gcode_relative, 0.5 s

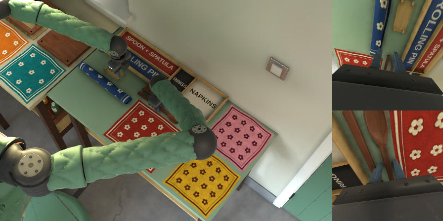R 711 -382 16, 0 0 -100, -97 26 0, 31. L 743 -169 138, 0 1 -100, 97 -26 0, 30. Base. Camera -161 -813 1809, 43 19 -88, 42 -91 0

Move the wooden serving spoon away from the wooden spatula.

T1 G91 G1 X0.5 Y-0.1 Z-0.3 A0.0 B0.0 C0.0 S9.1
T2 G91 G1 X0.0 Y0.0 Z0.0 A0.0 B0.0 C0.0 S30.4
